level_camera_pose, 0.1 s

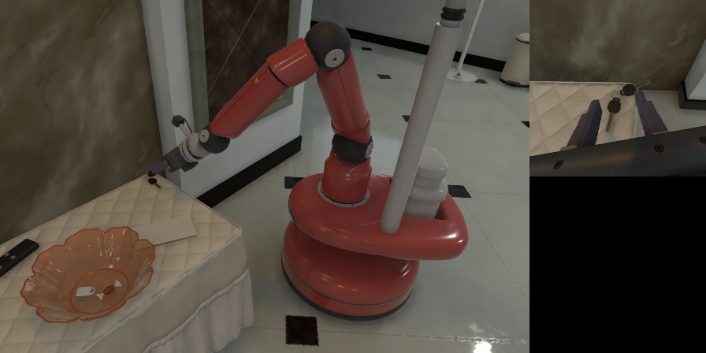R -277 594 895, -75 58 31, 40 3 92, 45. Camera 656, 2 57 82, 100 -3 0
R431649474425558531540503592045

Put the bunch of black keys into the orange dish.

R426657475425558532540500592045
